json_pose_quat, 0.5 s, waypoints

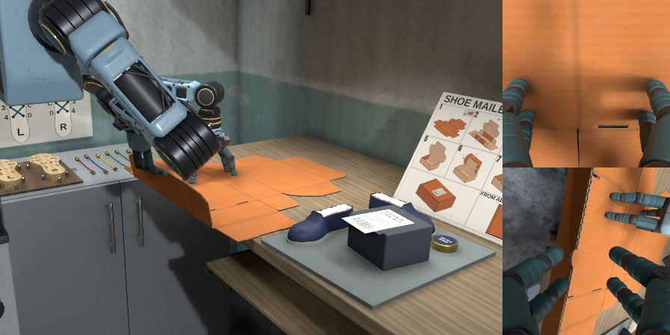R 322 -12 975, 57 19 -80, 76 25 60, 44, tips 19 -30 131, 19 30 131, -19 30 131, -19 -27 131. L 503 84 885, 0 0 -100, -100 -2 0, 112, tips 19 66 131, 19 -65 131, -19 -66 132, -19 66 132. Base. Camera -214 -1201 1376, 53 79 -31, 84 -55 1
{"right": {"position": [0.322, -0.012, 0.975], "rotation": [0.185, 0.555, 0.769, 0.259], "gripper": 0.044, "thumb": [0.019, -0.030, 0.131], "index": [0.019, 0.030, 0.131], "middle": [-0.019, 0.030, 0.131], "ring": [-0.019, -0.027, 0.131]}, "left": {"position": [0.503, 0.084, 0.885], "rotation": [0.000, -0.712, 0.702, 0.000], "gripper": 0.112, "thumb": [0.019, 0.066, 0.131], "index": [0.019, -0.065, 0.131], "middle": [-0.019, -0.066, 0.132], "ring": [-0.019, 0.066, 0.132]}, "base": [0.000, 0.000, 0.000]}

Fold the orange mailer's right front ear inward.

{"right": {"position": [0.302, -0.013, 0.973], "rotation": [0.189, 0.555, 0.766, 0.264], "index": [0.019, 0.030, 0.132], "middle": [-0.019, 0.030, 0.132], "ring": [-0.019, -0.030, 0.131]}, "left": {"position": [0.502, 0.085, 0.880], "rotation": [-0.001, -0.710, 0.704, -0.002], "thumb": [0.018, 0.067, 0.131], "index": [0.019, -0.063, 0.132], "middle": [-0.019, -0.063, 0.132], "ring": [-0.019, 0.063, 0.132]}}
